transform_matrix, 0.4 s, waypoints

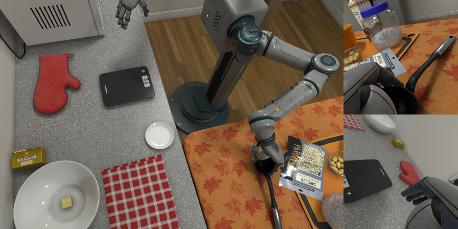R 499 0 189, 0 0 -100, 91 42 0, 93, tips 15 -10 122, 21 103 119, 4 105 123, -13 105 119, -28 101 98. L 185 688 21, 20 23 -95, 74 -67 -1, 60, tips 17 -11 123, 22 -87 123, 3 -85 123, -13 -81 120, -28 -81 107. Camera 635 724 849, -20 -38 -90, -95 31 8
right matrix: -0.419 0.908 0.000 0.499 0.908 0.419 0.000 0.000 0.000 0.000 -1.000 0.189; gripper: 0.093; thumb: 0.015 -0.010 0.122; index: 0.021 0.103 0.119; middle: 0.004 0.105 0.123; ring: -0.013 0.105 0.119; little: -0.028 0.101 0.098
left matrix: 0.641 0.741 0.199 0.185 0.704 -0.671 0.233 0.688 0.306 -0.010 -0.952 0.021; gripper: 0.060; thumb: 0.017 -0.011 0.123; index: 0.022 -0.087 0.123; middle: 0.003 -0.085 0.123; ring: -0.013 -0.081 0.120; little: -0.028 -0.081 0.107

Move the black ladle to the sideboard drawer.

left matrix: 0.643 0.741 0.196 0.185 0.703 -0.672 0.233 0.688 0.305 -0.012 -0.952 0.032; gripper: 0.046; thumb: 0.016 -0.043 0.115; index: 0.020 -0.069 0.123; middle: 0.004 -0.071 0.120; ring: -0.013 -0.077 0.119
